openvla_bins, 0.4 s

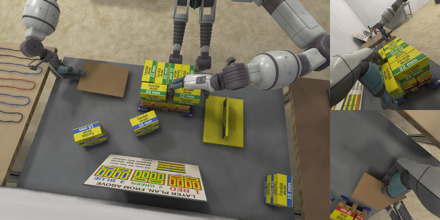R -437 -185 1133, 96 20 19, -25 34 91, 2, tips 21 46 153, 30 68 154, 6 68 154. L 106 -77 962, -16 36 92, 98 18 9, 119, tips 22 24 147, 30 -144 145, 6 -137 151. Camera 1037, 1 -38 -93

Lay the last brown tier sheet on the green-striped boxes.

133 120 104 123 161 115 0 128 135 126 128 123 127 128 125 127 111 125 124 131 114 134 255 128 127 128 128 131 130 128 128 128
